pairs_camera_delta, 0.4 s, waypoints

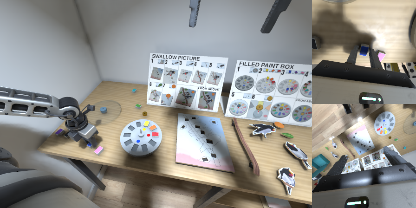R 127 -146 214, 0 74 67, -91 -28 31, 110. L -291 170 539, 0 74 67, 91 28 -31, 34. Base. Head 25 42. Camera 509, 0 -74 -67

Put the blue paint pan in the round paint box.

R: position x=+0 y=+0 z=+0 | L: position x=+0 y=+1 z=+1 rotation rx=+0.1 ry=+0.0 rz=+0.0 grip=-34 | base forward=+0 left=+0 turn_left=+0.0
